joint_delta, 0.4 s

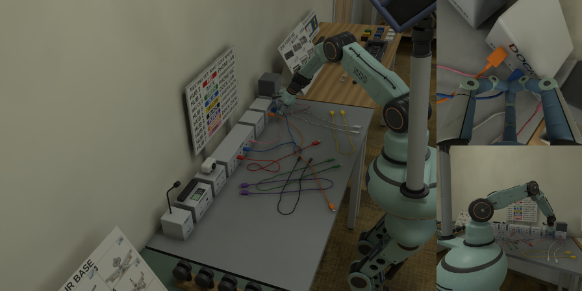R joints 38 59 74 52 23 -12, 596 -399 845, 52 -7 -85, 27 -93 24, 0, tips 0 -9 133, 6 3 130, -6 6 134. Torso joints 303. Base. Camera -65 1486 1977, 40 -73 -55, -90 -42 -9

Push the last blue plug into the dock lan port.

R493516466464507544499t500511492i491495493m514489487 B500500500
